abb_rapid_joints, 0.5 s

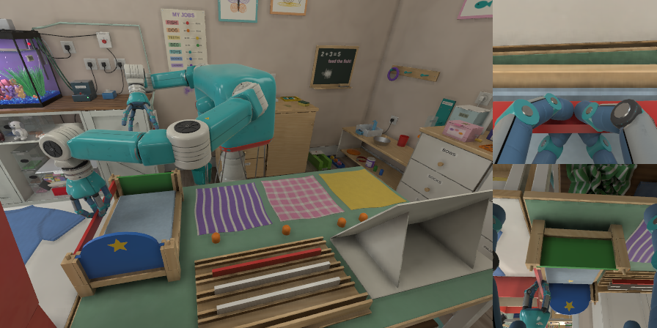R joints 75 39 -52 115 -95 74 141, 396 7 226, 7 55 -83, -62 67 40, 126, tips 0 -73 123, 72 0 123, 0 72 123, -72 0 123. L joints 70 56 -60 73 -96 93 -28, 549 349 107, -5 2 -100, 53 -85 -4, 7, tips 0 9 122, 11 0 122, 0 -11 122, -11 0 123. Torso joints 390. Base. Camera 386 953 546, -38 -78 -50, -91 42 3
T_ROB_R: MoveAbsJ [75.3,38.6,-51.9,114.7,-95.2,74.1,140.6], vmax, fine, tool0;
T_ROB_R: g_MoveTo 126.1;
T_ROB_R: Set_thumb [0.0,-72.6,123.2];
T_ROB_R: Set_index [72.4,0.0,123.3];
T_ROB_R: Set_middle [0.0,72.4,123.3];
T_ROB_R: Set_ring [-72.4,0.0,123.3];
T_ROB_L: MoveAbsJ [69.7,55.6,-60.2,73.4,-95.8,93.3,-27.6], vmax, fine, tool0;
T_ROB_L: g_MoveTo 6.9;
T_ROB_L: Set_thumb [0.0,9.2,121.8];
T_ROB_L: Set_index [10.8,0.0,121.8];
T_ROB_L: Set_middle [0.0,-11.1,122.5];
T_ROB_L: Set_ring [-10.9,0.0,122.8];
Set_torso [389.6];
Set_base [0.0,0.0,0.0];

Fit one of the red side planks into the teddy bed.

T_ROB_L: MoveAbsJ [68.8,55.1,-60.6,73.1,-96.4,92.1,-27.7], vmax, fine, tool0;
T_ROB_L: g_MoveTo 0.0;
T_ROB_L: Set_thumb [-1.0,-20.8,96.8];
T_ROB_L: Set_index [-30.2,-1.0,68.8];
T_ROB_L: Set_middle [-1.0,30.9,69.5];
T_ROB_L: Set_ring [32.1,-1.0,70.8];
